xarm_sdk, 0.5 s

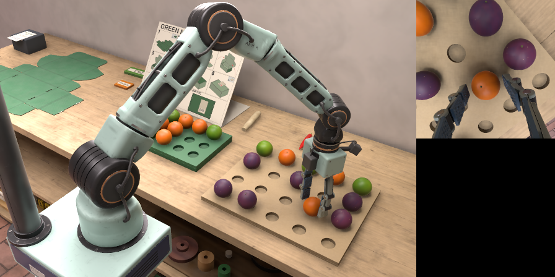R 471 -293 55, 0 1 -100, -52 -86 0, 67. Base. Camera -401 -537 842, 69 46 -56, 56 -83 0
arm.set_servo_cartesian([470.8, -293.4, 55.3, -179.8, 0.4, -31.1])
arm.set_gripper_position(411)
base.move(0.0, 0.0, 0.0)

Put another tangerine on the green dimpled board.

arm.set_servo_cartesian([471.1, -293.5, 44.2, -179.8, 0.4, -31.1])
arm.set_gripper_position(368)
